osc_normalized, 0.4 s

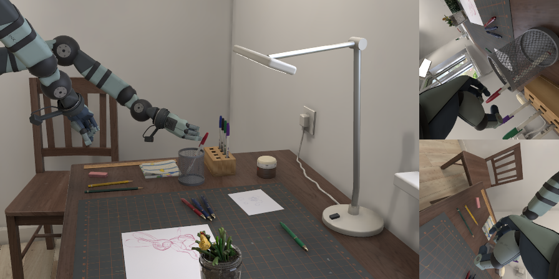R 433 -38 180, 41 -14 -90, 10 99 -10, 18, tips 14 18 91, 14 61 91, 5 36 62, -9 34 55. L 756 96 137, 92 14 -36, -15 99 -1, 13, tips 14 -20 90, 15 -55 91, 5 -37 56, -9 -36 49. Camera 463 -1209 563, 23 92 -31, 97 -24 1

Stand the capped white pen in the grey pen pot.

[0.000, 0.000, 0.000, 0.000, 0.000, 0.000, 0.54, 0.000, 0.000, 0.000, 0.000, 0.000, 0.000, 0.000, 0.000, 0.000, 0.000, 0.000, 0.000, 0.000, 0.000, 0.000, 0.000, 0.000, 0.000, 0.46, 0.002, -0.002, 0.000, -0.004, -0.009, 0.002, 0.000, 0.001, 0.016, 0.000, 0.009, 0.028]
